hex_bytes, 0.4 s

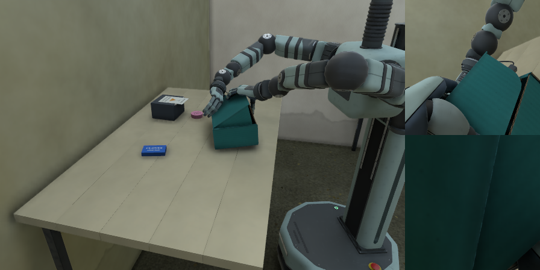R 10 447 1057, -60 67 -43, 29 -32 -90, 24, tips 12 21 105, 18 57 105, 3 58 105, -10 58 102. L 139 406 1050, -25 88 40, 71 45 -54, 81, tips 16 15 102, 17 -93 103, 3 -91 105, -10 -90 102. Base. Camera 525, -1 45 89, 100 2 0

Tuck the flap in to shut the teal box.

8007FB7FE800800800AD780080080080080080080080080080080080085385A8625A17F87D91E07E17D180280780F806800800800800800800800800800
